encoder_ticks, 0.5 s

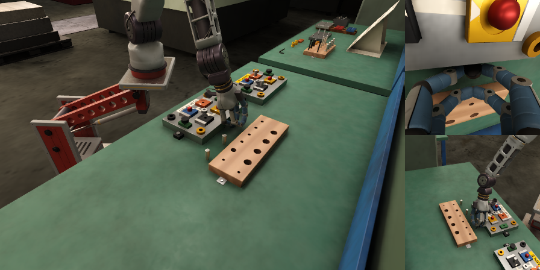R joints 53 35 118 54 27 -160, 671 -365 25, 40 8 -91, 47 84 28, 21, tips 18 -17 145, 18 19 146, -18 5 140, -18 -5 140. Torso joints 414. Base. Camera 553 -1070 503, -1 79 -61, 100 3 2
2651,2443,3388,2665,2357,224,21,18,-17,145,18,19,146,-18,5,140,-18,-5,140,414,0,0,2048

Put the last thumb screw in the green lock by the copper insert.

2632,2404,3355,2451,2428,353,6,18,-1,138,18,-7,134,-18,-5,136,-18,5,136,414,0,0,2048
